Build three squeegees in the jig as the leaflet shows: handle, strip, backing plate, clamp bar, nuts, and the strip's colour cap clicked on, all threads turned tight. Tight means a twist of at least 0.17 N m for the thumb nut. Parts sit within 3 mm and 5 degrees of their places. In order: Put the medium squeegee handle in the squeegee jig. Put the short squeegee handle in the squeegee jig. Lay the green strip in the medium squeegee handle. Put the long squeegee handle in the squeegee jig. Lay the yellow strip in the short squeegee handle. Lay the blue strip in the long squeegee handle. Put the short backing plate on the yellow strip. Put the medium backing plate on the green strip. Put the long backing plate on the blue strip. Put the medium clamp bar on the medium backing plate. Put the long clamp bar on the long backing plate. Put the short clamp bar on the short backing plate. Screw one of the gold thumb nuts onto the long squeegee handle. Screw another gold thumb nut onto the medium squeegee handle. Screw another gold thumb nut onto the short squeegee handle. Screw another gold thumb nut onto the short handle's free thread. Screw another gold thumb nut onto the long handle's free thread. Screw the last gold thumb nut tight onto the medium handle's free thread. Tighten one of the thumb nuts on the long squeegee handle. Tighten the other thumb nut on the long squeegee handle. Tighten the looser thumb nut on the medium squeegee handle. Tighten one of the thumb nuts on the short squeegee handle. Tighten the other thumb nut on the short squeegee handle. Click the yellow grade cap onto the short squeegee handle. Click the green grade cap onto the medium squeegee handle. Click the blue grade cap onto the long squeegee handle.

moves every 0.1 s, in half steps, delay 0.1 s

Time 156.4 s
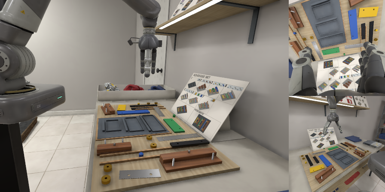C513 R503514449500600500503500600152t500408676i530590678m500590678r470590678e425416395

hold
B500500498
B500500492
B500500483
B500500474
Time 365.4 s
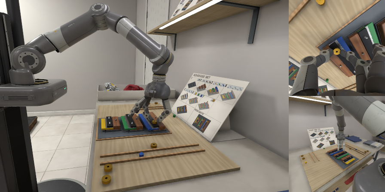C513 R514566420496600503413495549018t500478675i530611668m500519678r470610668e442449463

R500500500500546500500
R499502498500540500500e503536538
R499502498500540500500m500496499e508576566
R500502500500536500500t500502500m500497499e509590570
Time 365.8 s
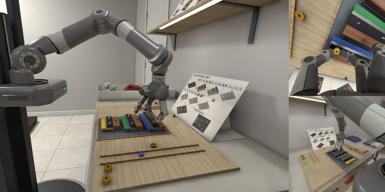C513 R514566420497600504443495582017t500478675i530611668m500519677r470610668e443455469

R501502502500520500500
Rm500497499
hold
hold
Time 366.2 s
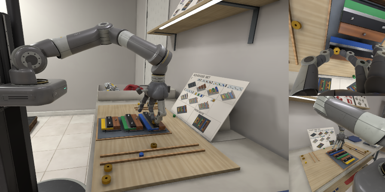C513 R514565420498600505458495590017t500478676i530611668m500518677r470610668e444466478

Rm500498500
Rt500501500m500499500
Rt500499500m500501500
Rt500497500m500503500
Rt500496500m500504500
Rt500494500i500502499m500505500r500502499
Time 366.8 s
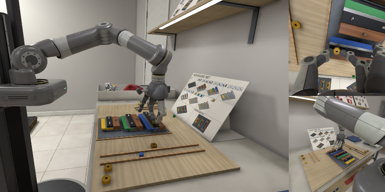C513 R514565420498600505457495590019t500477676i530611668m500520677r470610668e444466478

Ri500508495m500504500r500508495
Rt500497500i500510493r500510493
Ri500509493m500502501r500509493
Ri500506495r500507494
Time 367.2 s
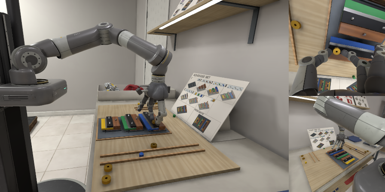C513 R514566420498600505457495590029t500472676i530618663m500524678r470617663e444466478

Ri500504496
hold
Ri500502498
R499496498m500501500r500501499e499508506
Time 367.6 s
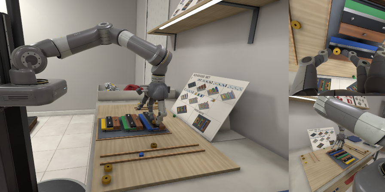C513 R514566420498600505457495590031t500472676i530622660m500526678r470623658e444466478

R500482497500498500500i500503497e498514511
R500472490500490500500i500504496e500514510
R498474470499468498500e508510497
R495482449499446498500i500503497e513488473
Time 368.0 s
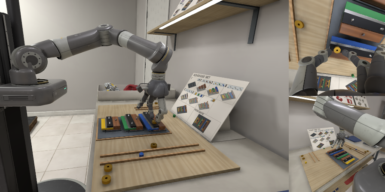C513 R514562419498600505454495589031t500472676i530621660m500527678r470624657e444468480

R495490435497432500500
R496496429497424500500e514452438
R496500429499422498500i500503497e513448429
R496498426500422497500
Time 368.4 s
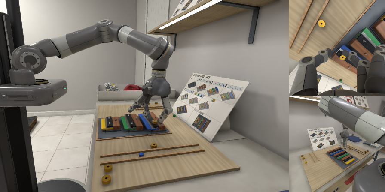C513 R512560406497600502417496556032t500472676i530620661m500527678r470624657e447462470

R494498427499422498500i500503497
R494502430498426497500i500503497
R494512437499434498500i500503497
R495522449499448498500i500503497
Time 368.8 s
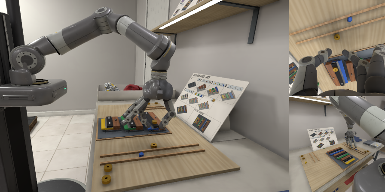C513 R512560390498600500400498499032t500472676i530618663m500527678r470624657e449454455

R498530474499470498500
R500528493
R500516500
Ri500506495
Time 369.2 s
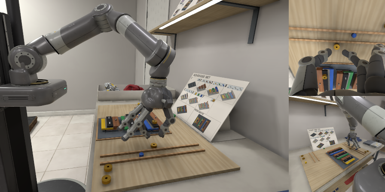C513 R511566383499600500404499473032t500472676i530616665m500527678r470624657e452454448

hold
hold
Ri500505496
Ri500505496
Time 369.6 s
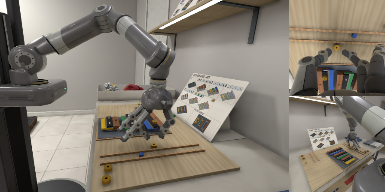C513 R511566383499600499403499474032t500472676i530618663m500527678r470624657e452454449

Ri500505496
Ri500504496
hold
hold
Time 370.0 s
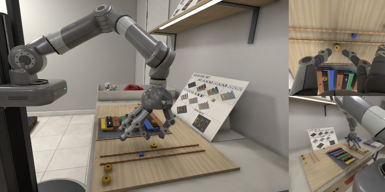C513 R511566383499600499403499474032t500472676i530623659m500527678r470624657e452454449

R500512500
R498526501
R498532501
R498530501
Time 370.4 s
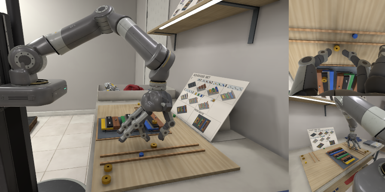C513 R511569383499600499403499474032t500472676i530624657m500527678r470624657e453455448

R498526501
R499520498
R500510500
hold
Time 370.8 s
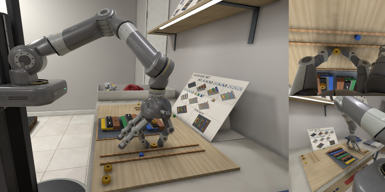C513 R511575383499600499403498474032t500472676i530624657m500527678r470624657e454458448

hold
hold
Rt500504500m500495500
Rt500505500m500494500
Rt500505500m500494500
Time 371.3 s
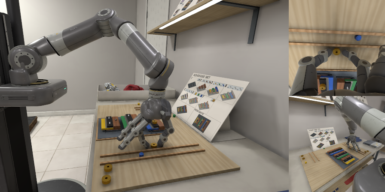C513 R511575383499600499403499474030t500472676i530624657m500526678r470624657e454458448

Rt500505500m500494500
Rt500502500m500498500
Rt500503499i500498502m500495498r500498502
Rt500504498i500494505m500493497r500494505
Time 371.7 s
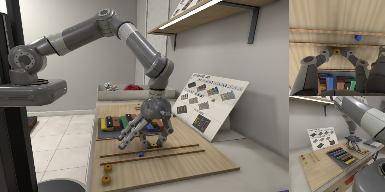C513 R511575383499600499403499474021t500476676i530624657m500521679r470624657e454458448

Rt500505498i500493506m500492497r500493506
Ri500492506r500492506
Ri500492506r500492506
Ri500492506r500492506
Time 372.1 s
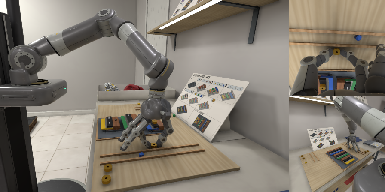C513 R511575383499600499403499474020t500477676i530618663m500520678r470618663e454458448

Ri500492505r500492505
Ri500493505r500493504
hold
R499492498
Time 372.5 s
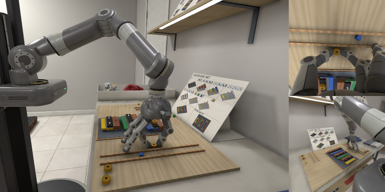C513 R511575383499600499403499474020t500477676i530608669m500520678r470608669e454458448

R499480498
R500458500
R501440502501494502500
R496440505501470502500
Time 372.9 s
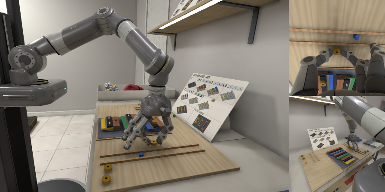C513 R511571383499600499403499474020t500477676i530606671m500520678r470606670e453456448

R493454510500444500500
R490474517500428500500
R488490518500418500500
R488500518501416502500
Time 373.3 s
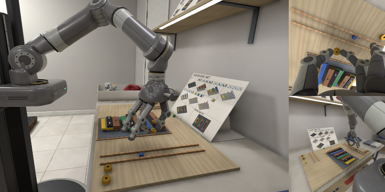C513 R509560385499600499420499440020t500477676i530606671m500520678r470606670e447446446

R487500517501416502500
R490498517500414500500
R488498518500414500500
R488500518500416500500
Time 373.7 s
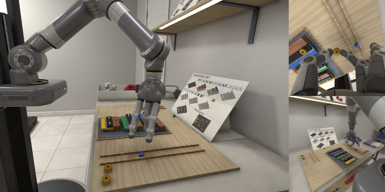C513 R507560389499600499474498404020t500477676i530606671m500520678r470606670e441438441

R488500518500416500500
R487500517500416500500
R486500518500414500500
R488500518501416502500
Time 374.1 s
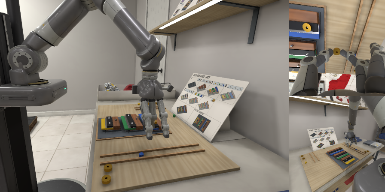C513 R504560393500600498539498408020t500477676i530606671m500520678r470606670e436432435

R488498518501416502500
R488500518500416500500e482482481
R488498518502414499500e483484483
R487500519500414500500e484486477
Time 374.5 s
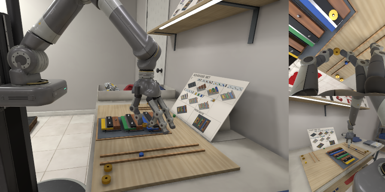C513 R502560397501600499587498451020t500477676i530606671m500520678r470606670e432428430

R487500517500416500500e482486476
R487500517500416500500
R488498518500416500500
R488500518501414502500
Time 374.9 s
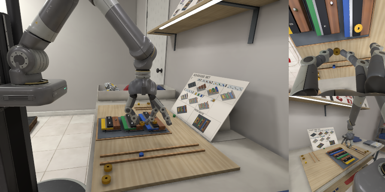C513 R499560401502600500599498516020t500477676i530606671m500520678r470606670e428425425

R487500517501414502500
R489500515500414500500
R488500518500416500500
R488500518500416500500
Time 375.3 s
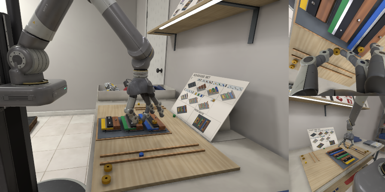C513 R496560405501600501567498574020t500477676i530606671m500520678r470606670e425423420

R488500518502414499500
R488498518502414499500
R488498518500416500500
R488500518500416500500
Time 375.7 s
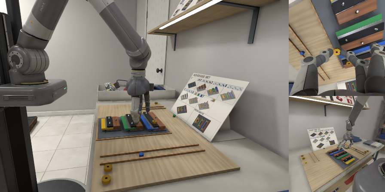C513 R493560409501600502507498600020t500477676i530606671m500520678r470606670e423422416

R490500517500414500500
R489500515500414500500
R488500518501416502500
R487500519501416502500
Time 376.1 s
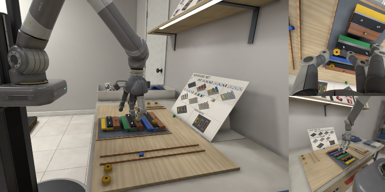C513 R491560413499600502444498583020t500477676i530606671m500520678r470606670e421421412

R488500518500416500500
R488500518500418500500
R489502515500426500500e496506464
R493512510500450500500e503512456
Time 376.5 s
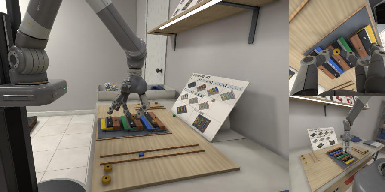C513 R488560417498600501405498532020t500477676i530606671m500520678r470606670e420421409

R497520502500476500500e510514470
R500514503
hold
R500498500502500499500
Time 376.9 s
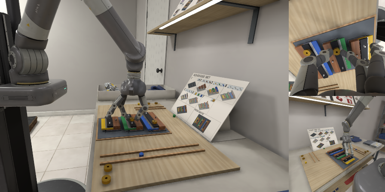C513 R487563419497600500400497507020t500477676i530606671m500520678r470606670e422424402

hold
R500500500500500500500
hold
hold
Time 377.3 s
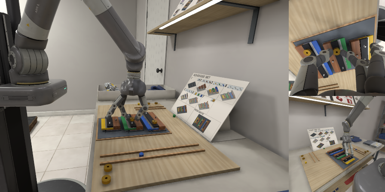C513 R487563419498600501400498507020t500477676i530606671m500520678r470606670e421424402

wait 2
R501504502
R501508502498500501500i500501499m500494499e507506493
R500508500r500501500e508508487
R502506499i500502498r500502499e505508486
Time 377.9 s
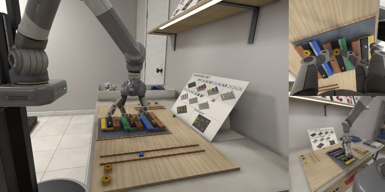C513 R487564419497600500400497507020t500477676i530606671m500520678r470606670e422424402

R500506500t500504499m500494498e503506488
R500506500i500502499r500502499e502506489
Ri500502499e503504493
hold
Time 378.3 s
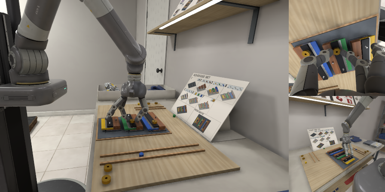C513 R488566419497600500400497507020t500477676i530608669m500520679r470608669e423426399

hold
hold
R500500500500548500500
R500500500501596502500
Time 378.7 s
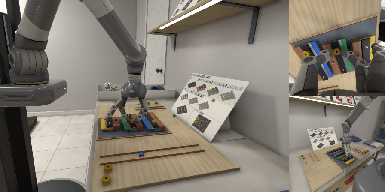C513 R488566419497600500401497512020t500477676i530609669m500520679r470609669e423426399

R500500500501610502500
R500500497501612502500
R500500497501612502500
R499500498501610502500
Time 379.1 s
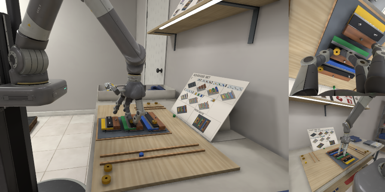C513 R488566419498600503444496583019t500477676i530609669m500520678r470609669e423424404

R499500498501608502500
R499500498500606500500i500501499r500501499
R497500500500606500500
R497500500500606500500
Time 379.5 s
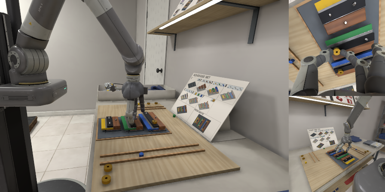C513 R488566418501600505524495597019t500477676i530609668m500520678r470610668e423422410

R498500501500606500500
R498500501500606500500
R498500501500604500500
R498500501500602500500
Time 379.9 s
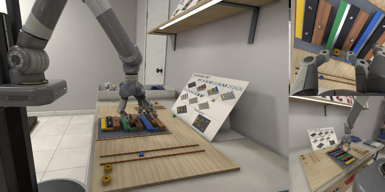C513 R488566418504600503588495548019t500477676i530610668m500520678r470610668e422421418

R498500501500600500500
R498500501500600500500
R500500503500602500500
R500500503500604500500
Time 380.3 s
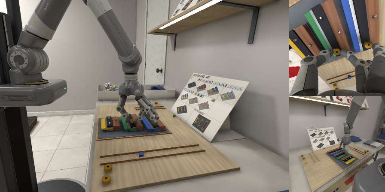C513 R487566418505600499596495471019t500478676i530610668m500520679r470610668e422421426

R500500503498606501500
R501500502498608501500
R501500502500608500500
R501500502499610498500
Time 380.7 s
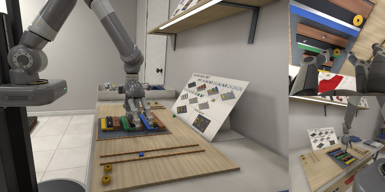C513 R487566418502600496543496410019t500478676i530610668m500520679r470610668e423422436

R501500502500612500500
R501500502500610500500
R501500502498610501500
R501500502498612501500
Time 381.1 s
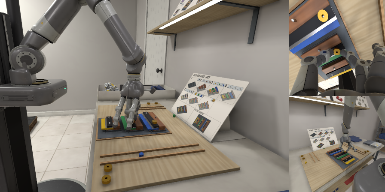C513 R487566419498600496460495409019t500478676i530610668m500520679r470610668e425425446

R502500499500610500500
R502500499500610500500
R500500500500610500500
R500500500500610500500
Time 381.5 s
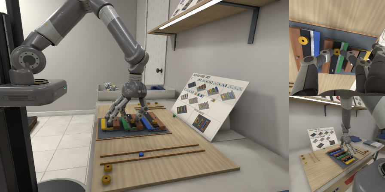C513 R488566419495600499404495472019t500478676i530610668m500520679r470610668e427430456

R500500500500610500500
R500500497498610501500
R500500497500602500500
R500500500500576500500
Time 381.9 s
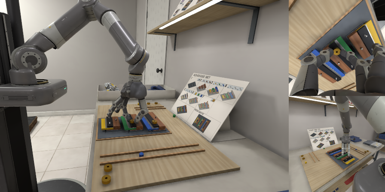C513 R488566419495600502416495553019t500478676i530610668m500520679r470610668e429437466

R500500500500554500500
R500500500500546500500
R499500498500546500500e505530534
R499500498500536500500e507544544
